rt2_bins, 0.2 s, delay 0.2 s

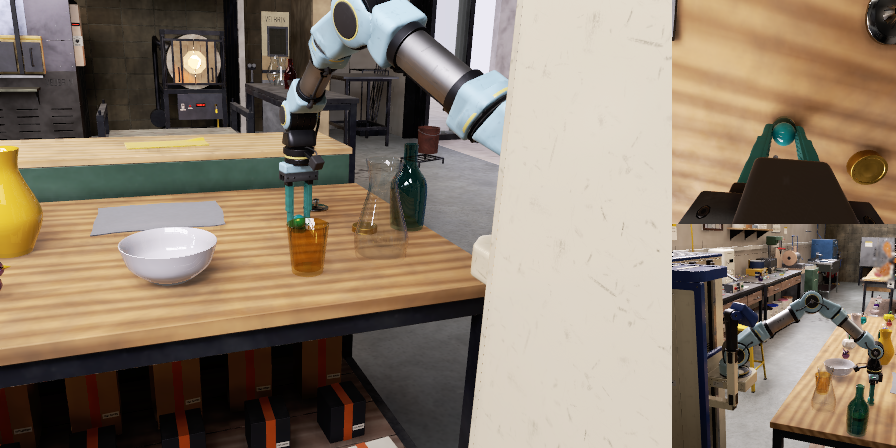R 349 -730 25, 0 0 -100, -99 -12 0, 30. Camera 694 477 415, -32 -90 -30, -94 33 2

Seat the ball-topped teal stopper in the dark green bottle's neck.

0 128 128 143 128 128 128 255
